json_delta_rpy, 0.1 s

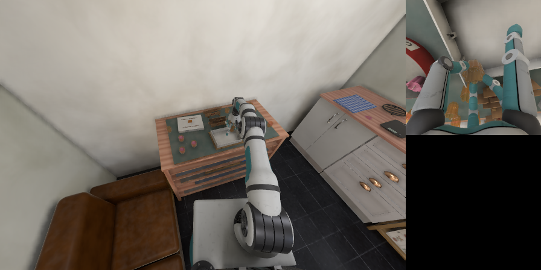R 789 -90 65, 0 -1 -100, 81 59 0, 38, tips 0 -27 146, 93 -30 144, 16 22 146, -16 22 146, -96 -31 142. Base. Camera 20 184 899, 64 -2 -77, -3 -100 0

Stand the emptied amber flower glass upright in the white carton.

{"arm": {"grip": 0.25, "middle": {"middle_x": 0.5, "middle_y": 1.6, "middle_z": 0.3}, "ring": {"ring_x": -1.4, "ring_y": -0.2, "ring_z": 0.3}}}
